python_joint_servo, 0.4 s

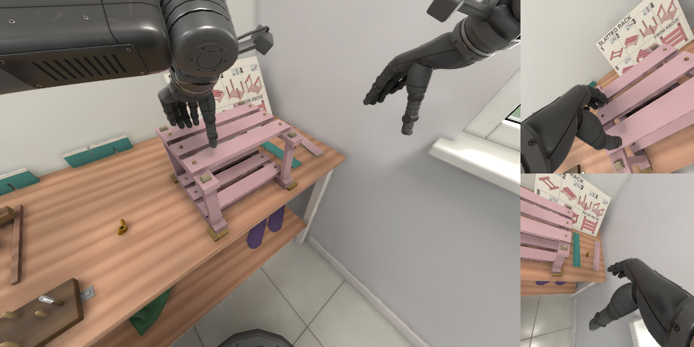R joints 128 68 -78 109 -92 94 -140, 466 -328 1089, 0 0 -100, 100 0 0, 96, tips 15 -12 123, 21 106 124, 4 106 125, -13 107 122, -28 104 102. L joints 129 16 -94 95 80 -101 103, 526 40 1039, 5 0 -100, -88 -48 -5, 74, tips 15 -3 124, 21 -91 126, 4 -91 125, -12 -92 122, -28 -91 109. Torso joints 180. Base. Camera 163 -17 1264, 69 -14 -71, -17 -99 3
right.servo_j([2.226, 1.192, -1.359, 1.902, -1.609, 1.648, -2.440])
right.gripper.move(0.096)
right.move_thumb(0.015, -0.012, 0.123)
right.move_index(0.021, 0.106, 0.124)
right.move_middle(0.004, 0.106, 0.125)
right.move_ring(-0.013, 0.107, 0.122)
right.move_little(-0.028, 0.104, 0.102)
left.servo_j([2.258, 0.288, -1.641, 1.662, 1.393, -1.766, 1.794])
left.gripper.move(0.074)
left.move_thumb(0.015, -0.003, 0.124)
left.move_index(0.021, -0.091, 0.126)
left.move_middle(0.004, -0.091, 0.125)
left.move_ring(-0.012, -0.092, 0.122)
left.move_little(-0.028, -0.091, 0.109)
torso.move(0.180)
base.move(0.000, 0.000, 0.000)

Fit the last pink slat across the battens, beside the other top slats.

right.servo_j([2.224, 1.194, -1.360, 1.900, -1.610, 1.646, -2.444])
left.servo_j([2.306, 0.474, -1.632, 1.797, 1.422, -1.784, 1.733])
left.gripper.move(0.075)
left.move_thumb(0.015, -0.002, 0.125)
left.move_index(0.021, -0.092, 0.126)
left.move_little(-0.028, -0.093, 0.108)
